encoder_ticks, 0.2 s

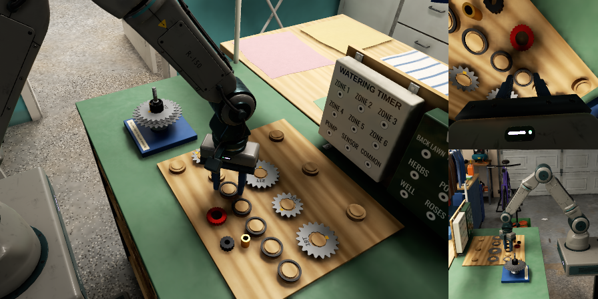R joints -1 29 -6 116 5 34 -52, 506 -33 890, 0 0 -100, -69 73 0, 43. Torso joints 517. Base. Camera 230 -464 1461, 39 63 -67, 86 -51 1
2041,2381,1980,3373,2106,2440,1453,43,517,0,0,2048

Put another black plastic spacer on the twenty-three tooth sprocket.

2038,2361,1978,3370,2103,2462,1456,34,517,0,0,2048
